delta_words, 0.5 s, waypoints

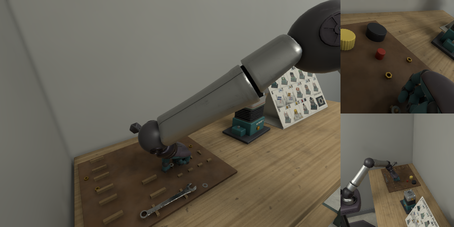R -29 404 465, -15 98 12, 62 0 78, 13, tips 17 27 106, 17 67 107, 6 43 74, -10 40 66, -21 39 59. Base. Camera 417, -3 40 92, 100 9 0

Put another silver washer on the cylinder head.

R right 1 tipaway 0 close 7t500505500i500495500m500500499r500500500l500500500 B500500500
